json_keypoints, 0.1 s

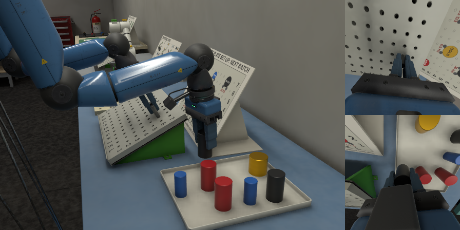R 494 -361 100, 10 -1 -100, -8 -100 0, 39. L 481 -124 134, 40 -15 -91, 85 -31 42, 11. Base. Camera -27 -945 474, 54 76 -36, 81 -59 -4
{"right": {"points": [482.7, -360.0, 219.5, 496.7, -331.4, 100.1, 491.7, -390.4, 100.1]}, "left": {"points": [433.7, -106.6, 242.4, 494.5, -129.0, 140.2, 468.3, -119.5, 127.2]}, "base": [0.0, 0.0, 0.000]}

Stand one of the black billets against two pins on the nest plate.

{"right": {"points": [482.9, -359.9, 220.0, 496.5, -336.2, 100.6, 492.4, -385.4, 100.6]}, "left": {"points": [433.8, -106.6, 242.0, 501.5, -131.5, 143.3, 461.7, -117.1, 123.4]}, "base": [0.0, -0.1, 0.000]}
